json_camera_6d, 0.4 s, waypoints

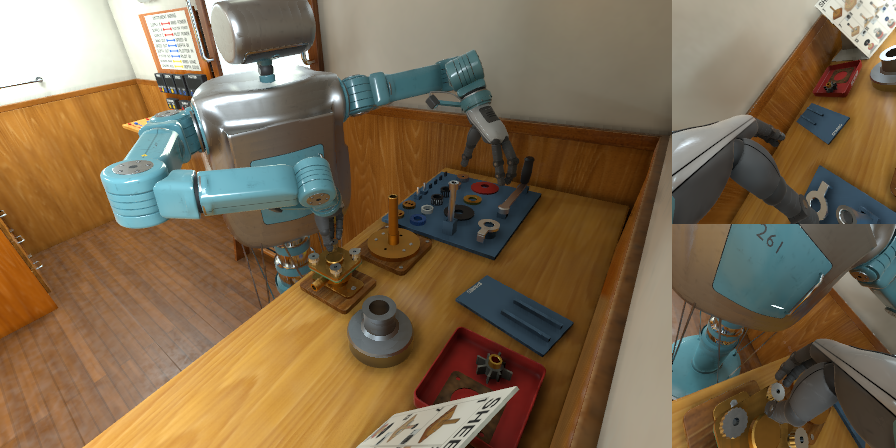R -9 36 790, 9 84 53, 24 -53 81, 32, tips 15 24 124, 24 70 126, 6 70 125. L 332 -121 777, 9 84 54, -43 -45 78, 96, tips 15 12 123, 24 -106 124, 6 -106 125. Base. Camera 1397, -9 -84 -54
{"right": {"position": [-0.009, 0.036, 0.790], "rotation": [-0.966, -0.050, 0.253, 0.240, -0.534, 0.811], "gripper": 0.032, "thumb": [0.015, 0.024, 0.124], "index": [0.024, 0.070, 0.126], "middle": [0.006, 0.070, 0.125]}, "left": {"position": [0.332, -0.121, 0.777], "rotation": [-0.896, 0.303, -0.324, -0.434, -0.452, 0.780], "gripper": 0.096, "thumb": [0.015, 0.012, 0.123], "index": [0.024, -0.106, 0.124], "middle": [0.006, -0.106, 0.125]}, "base": [0.000, 0.000, 0.000]}

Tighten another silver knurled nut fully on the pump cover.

{"right": {"position": [-0.008, 0.040, 0.795], "rotation": [-0.935, 0.262, -0.238, -0.340, -0.477, 0.811], "gripper": 0.025, "thumb": [0.015, 0.027, 0.124], "index": [0.024, 0.065, 0.126], "middle": [0.006, 0.066, 0.125]}, "left": {"position": [0.332, -0.122, 0.777], "rotation": [-0.897, 0.302, -0.324, -0.434, -0.451, 0.780], "gripper": 0.096, "thumb": [0.015, 0.012, 0.123], "index": [0.024, -0.105, 0.124], "middle": [0.006, -0.106, 0.125]}, "base": [0.000, 0.000, 0.000]}
